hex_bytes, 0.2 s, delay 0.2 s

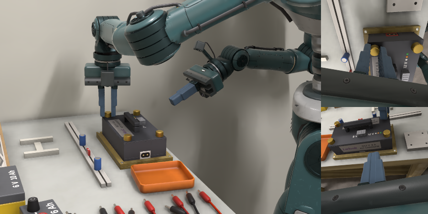R 47 352 1179, -78 47 -42, -48 -1 88, 0. L -123 374 1137, 0 100 0, 100 0 10, 16. Base. Camera 451, 1 30 95, 100 -3 0

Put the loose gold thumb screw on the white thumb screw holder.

800800800800800800FF57FC804800800800800ED2800800800
